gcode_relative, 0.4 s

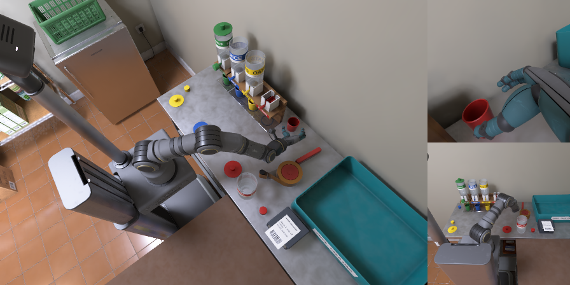R 657 -194 85, 68 60 -42, 66 -75 -1, 72, tips 13 -3 104, 18 82 105, 4 81 105. Base. Camera 133 -492 1082, 17 42 -89, 81 -58 -12

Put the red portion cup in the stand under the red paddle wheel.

G91 G1 X0.7 Y-1.4 Z-4.6 A0.0 B0.0 C0.0 S72.1
